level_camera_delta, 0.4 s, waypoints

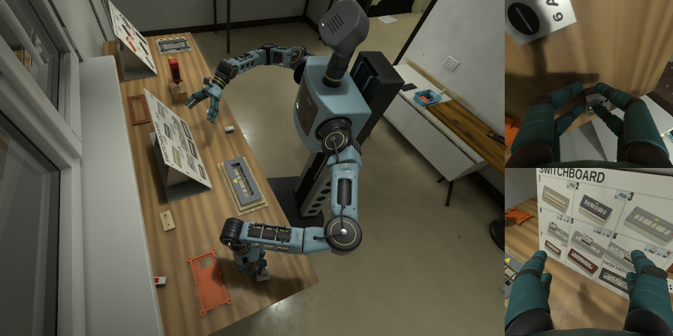R -165 734 804, -51 53 -68, -80 0 60, 112, tips 19 -66 131, 19 66 131, -19 66 131, -19 -66 131. L 87 898 209, 38 90 -21, 92 -35 17, 16, tips 19 16 131, 19 -16 131, -19 -16 131, -19 16 131. Base. Camera 933, 7 81 58, 100 -9 0

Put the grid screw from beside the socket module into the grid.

Rt500501500i500499500m500499500r500501501 L503499500500500500501t500499500i500500500m500500500r500500500 B500500500
